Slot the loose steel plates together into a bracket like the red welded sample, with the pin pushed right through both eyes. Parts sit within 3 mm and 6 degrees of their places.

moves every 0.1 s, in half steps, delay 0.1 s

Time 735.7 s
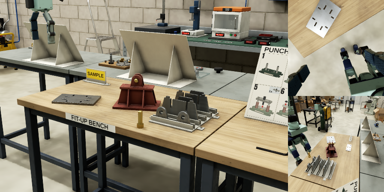C517 R402550585500600500564500423138e370463505

hold
R500494500
R500480500e500482500
R500464500e500464500
R500456500e500456500
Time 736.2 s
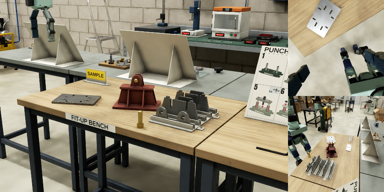C517 R402545585500600500564500423138e369459505

R500456500e500458500
R500460500e500458500
R500476500e501468502
hold
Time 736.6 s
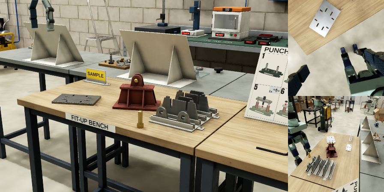C517 R402537585500600500564500423138e369450505

hold
R500500500
hold
hold
B503499503
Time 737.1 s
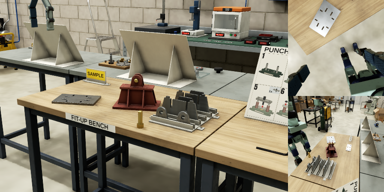C517 R402537585500600500564500423138e369450505

B512495511
B525489524
B537484537
B547480546
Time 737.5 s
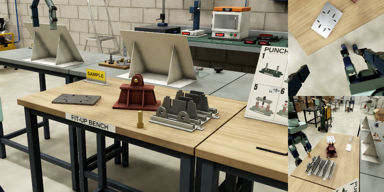C517 R405537590501600500569500427138e378450509

B552478550
B554478552
B551479550
B544482543
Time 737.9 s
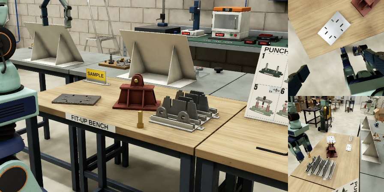C517 R413537605500600500579500439138e399450520

B533486532
B520492520
hold
hold
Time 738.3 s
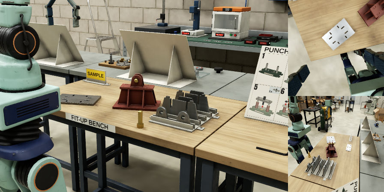C517 R416537612500600500583500444138e407450526

hold
hold
hold
hold
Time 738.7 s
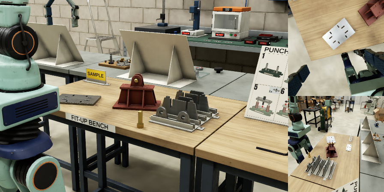C517 R415537611500600500583500444138e406450526

R512490496500504500460
R530480490500510500460
R557488479500520500460
R579504472500526500460
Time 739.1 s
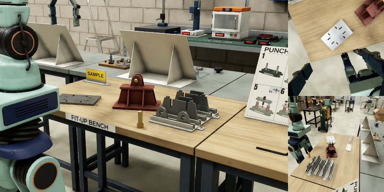C517 R422535609500600500578500438114e406450524

R591516467500530500460
R593522463500532500460
R590528463499534498460
R592532462499534498460
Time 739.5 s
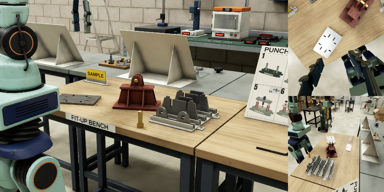C517 R442539602500600501561501421056e408450523

R592534462499532498467
R591534460499532498500
R589534459499532498500
R588536460500532500500
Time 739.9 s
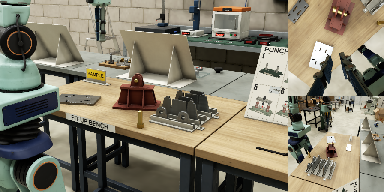C517 R462547593500600500539500408023e414451525

R587536458502534499500
R587538458500534497500
R585538457499532498500
R587536455499532498500
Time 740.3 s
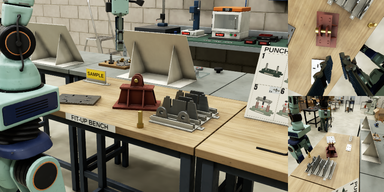C517 R481555584499600500515500401023e424453528

R586536454499534498500
R584538452500534497500
R584540452500532497500e554520501
R583540454499532498500e557524499
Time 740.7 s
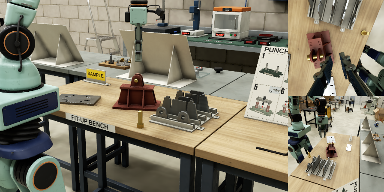C517 R500563574500600500490500401023e435457529

R582542452499534498500
R579542452502534499500
R576544451502532499500
R576548448499532498500
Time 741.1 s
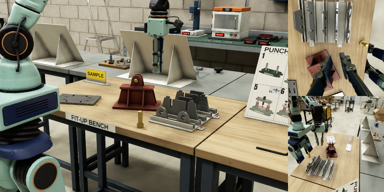C517 R518573563499600500465500407023e449464529

R573552454499530498500
R567556456500528497500
R549552465500520497500
R528546478499514498500
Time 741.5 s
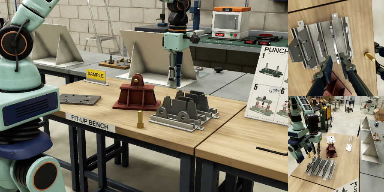C517 R532584554499600500446500416023e460473530

R512526493
hold
R500500500
hold
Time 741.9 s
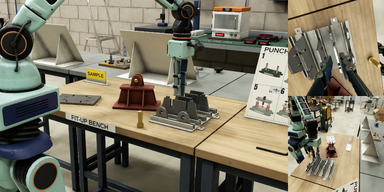C517 R534588553500600500444500417023e462475530

hold
hold
R502512499502500499500
R503526498
R502538496
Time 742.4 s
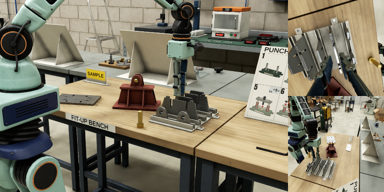C517 R534590553500600500444500417023e463475530

R502542499
R500538500
R500530500
R499514498
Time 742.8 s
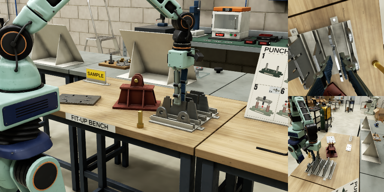C517 R535598553500600500444500417023e466479531

hold
R500500500
hold
R500500500500500500477
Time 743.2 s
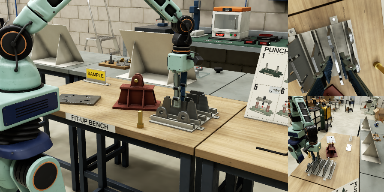C517 R535599553500600500444500417023e466479531

hold
hold
hold
hold
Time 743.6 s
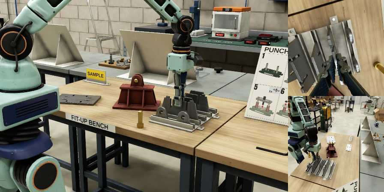C517 R535599552500600500444500417006e466479531

hold
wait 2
R501478502
R498456501
R483428511
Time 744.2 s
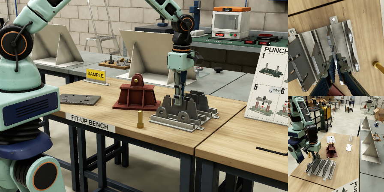C517 R535595553500600500444500417006e465477531

R460416521500496500500
R437426536500492500500
R418446548500490500500e436452499
R406466552500490500500e437458501
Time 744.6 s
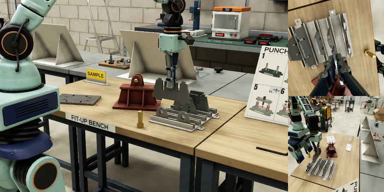C517 R522581560501600500448501415006e452466531

R403476555500490500500e440464504
R405484553500488503500
R403488555500488503500
R405494553501490502500
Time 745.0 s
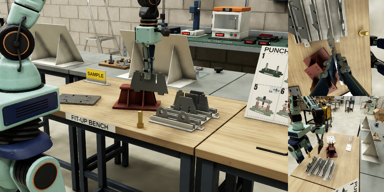C517 R501577571501600500456501410006e439459532

R402498553501490502500
R402498553500488503500
R403498555498488501500
R403500555500490500500
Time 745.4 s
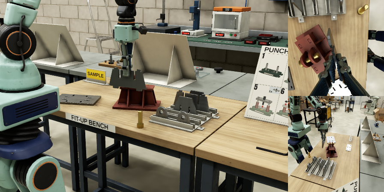C517 R479577583501600500463500407006e429456533

R405500553501490502500
R405500553501488502500
R403502555501488502500
R402506553500490500500
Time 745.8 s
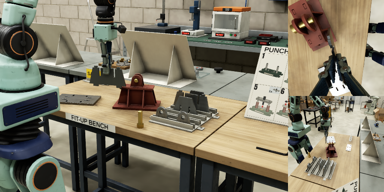C517 R458578595501600500471501404006e422454535

R404510552500490500500
R405516553501488502500
R405522553500488503500
R416536548501490502500e507516545
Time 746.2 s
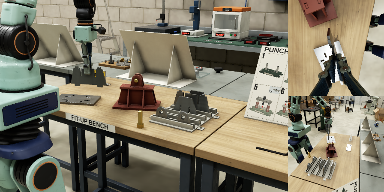C517 R437582606501600500479500402006e419456542

R425548543501492502500
R450552526501494502500
R476546511
R494524502
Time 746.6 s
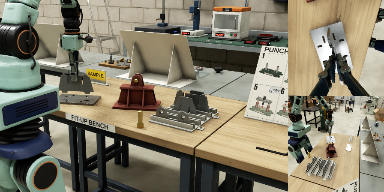C517 R425594613501600500484500401006e421460552

hold
R502496499
hold
hold
hold
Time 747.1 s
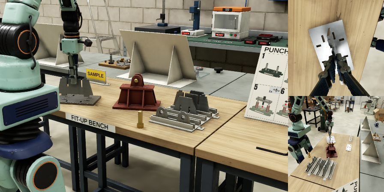C517 R425595612500600501483501401006e421460553

R499500498
R500504497
R501506494
R502506493
R501506492
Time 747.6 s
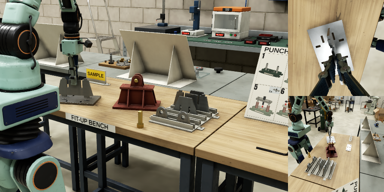C517 R425596612500600501483501401006e422461553

R499506493
R499506496
R499506498
R500504500
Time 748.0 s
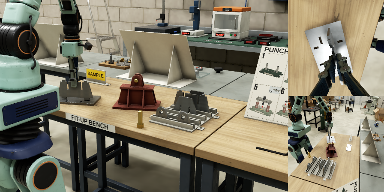C517 R425598611500600501483501401006e422461554

R502502503
R502504503
R500508500
R499506498
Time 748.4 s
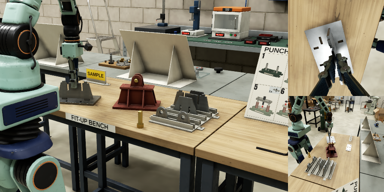C517 R426599611500600500484500401006e423462555

R499502498502500499500
R499502498
R500502500
R500504500
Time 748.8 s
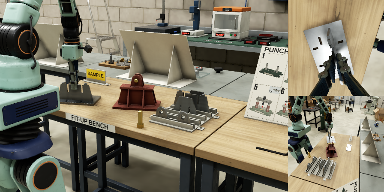C517 R425601611500600501484501401006e423462556

hold
hold
R500498500
hold
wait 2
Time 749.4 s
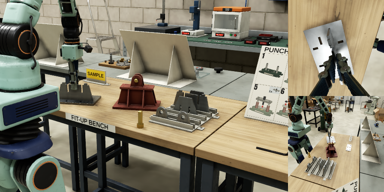C517 R425601611500600501483501401006e422462556

R500500500500500500516
hold
hold
hold
hold
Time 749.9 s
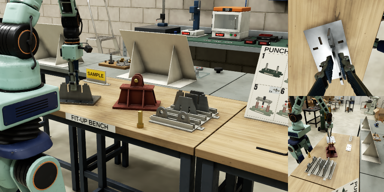C517 R425601611500600501483501401022e422462556

hold
hold
hold
hold
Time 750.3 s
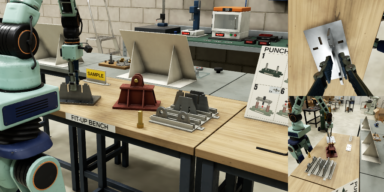C517 R425601611500600501483501401022e422462556

hold
hold
R500484500
R502464499
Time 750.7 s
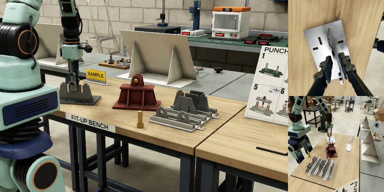C517 R425600611500600501484501401022e422462555

R509438495
R521422491500502500500
R547430486500504500500
R574446478498508501500
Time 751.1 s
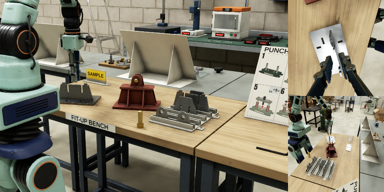C517 R429586609501600502483502402022e419456544

R592462472498510501500
R597474468498510501500
R598482470500510500500
R601486470499510498500
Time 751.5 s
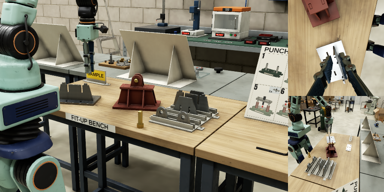C517 R449578603500600501476501403022e423455538

R600490468499510498500
R598494470499510498500
R601496467499510498500
R601498467500510500500
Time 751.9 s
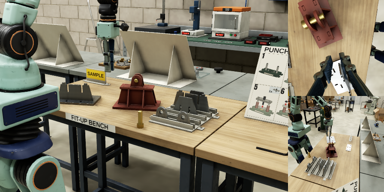C517 R471576597500600501468501405022e430457538

R598498470500510500500e546516497
R600498468499510498500
R600500468499510498500
R600500468499510498500
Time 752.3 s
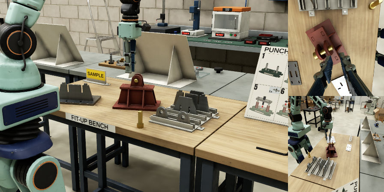C517 R493576590500600501461500408022e440461538

R600500468499510498500
R601500470500510497500
R600502468502510499500
R600504468500510500500
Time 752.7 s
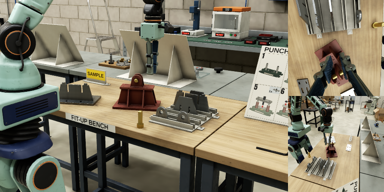C517 R515576584500600500454500411022e452468539

R598510470499510498500
R596516471500510497500
R594522471500510497500e562556495
R588530473499508498500
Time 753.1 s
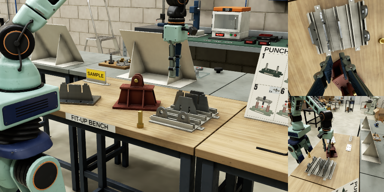C517 R536578577499600500448500415022e465480539

R565542480499506498500
R537544489500504497500
R515526496
hold
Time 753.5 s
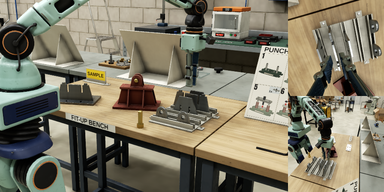C517 R549586573500600500444500417022e473489540

hold
hold
R500514500
R500530500
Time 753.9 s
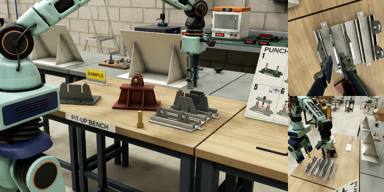C517 R549587573500600500444500417022e473489540

R498542501
R498546501
R500540500
R500532500
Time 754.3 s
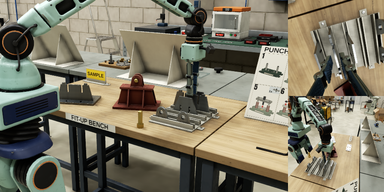C517 R548596573500600500444500417022e475493541

R500518500
hold
hold
hold
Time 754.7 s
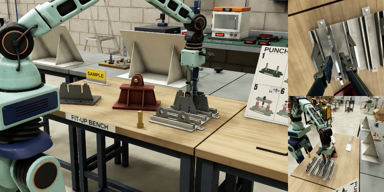C517 R549599573500600500444500417022e475494541

hold
R500500500500500500478
hold
hold
hold
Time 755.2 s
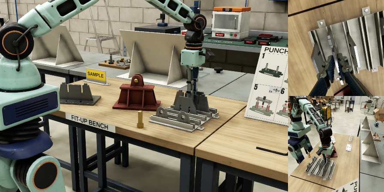C517 R549599573500600500444500417006e475494541

hold
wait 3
R500480500
R500458500
R495426504
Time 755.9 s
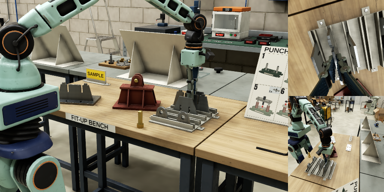C517 R549597573500600500444500417006e474492541

R486404505
R471398512500498500500
R455408517500494500500
R437420526500492500500
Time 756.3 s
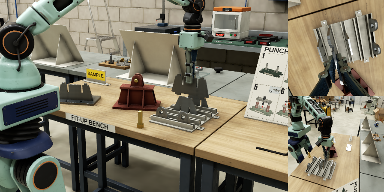C517 R544578575501600500445501416006e466481539

R422432530500492500500
R413448535500492503500e443448491
R407460537500492503500
R407474537500490503500
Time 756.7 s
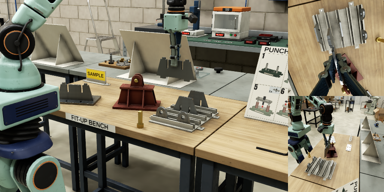C517 R527565582501600500451501413006e453469538

R404480539500490500500
R401486539500490500500
R401492539500490503500
R401496539500490503500
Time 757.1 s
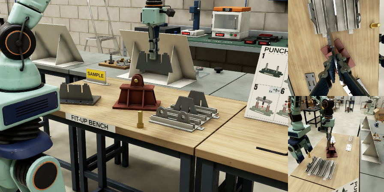C517 R505562590501600500457501410006e440461538

R402498540501490502500
R401496539500490500500
R402496540498490501500
R401498539500490503500
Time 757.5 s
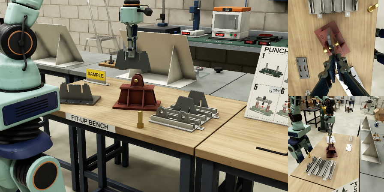C517 R484562598501600500464501407006e430457538

R403500537501490502500
R401502539501490502500
R401506539500490500500
R402514540500490500500
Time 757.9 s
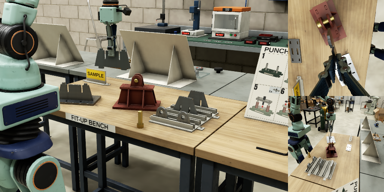C517 R462563607500600500471500404006e422455538

R405522538500490503500
R407534537500490503500e497506522
R416544535500490500500e502510529
R422558530500492500500
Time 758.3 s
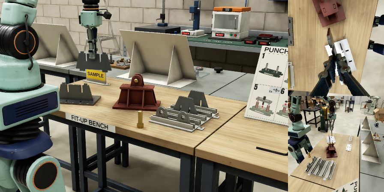C517 R441569615501600500479500402006e421456543

R433570524501494502500
R451582518501494502500
R469586512
R485572507
